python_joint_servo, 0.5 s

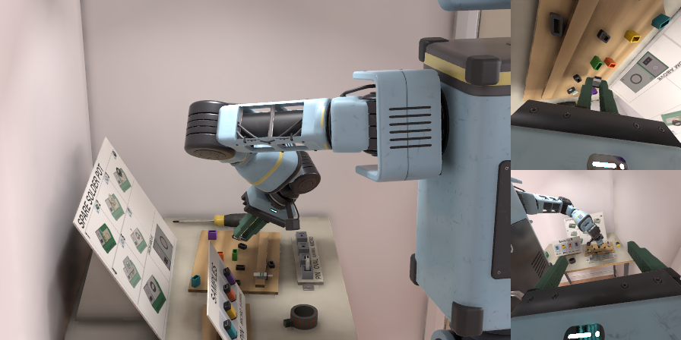R joints 7 14 13 143 -85 85 -38, 278 -126 351, 20 97 -10, 98 -19 6, 110. L joints 81 60 -113 110 36 -83 74, 395 435 64, 26 55 -79, -17 83 53, 14. Torso joints 519. Base. Camera -1276 701 955, 90 -16 -40, -17 -99 1
right.servo_j([0.131, 0.237, 0.223, 2.493, -1.475, 1.484, -0.658])
right.gripper.move(0.110)
left.servo_j([1.407, 1.042, -1.969, 1.922, 0.629, -1.457, 1.299])
left.gripper.move(0.014)
torso.move(0.519)
base.move(0.000, 0.000, 0.000)

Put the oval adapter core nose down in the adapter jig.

right.servo_j([0.129, 0.237, 0.223, 2.491, -1.476, 1.485, -0.660])
left.servo_j([1.446, 0.948, -2.017, 1.930, 0.730, -1.552, 1.004])
left.gripper.move(0.008)
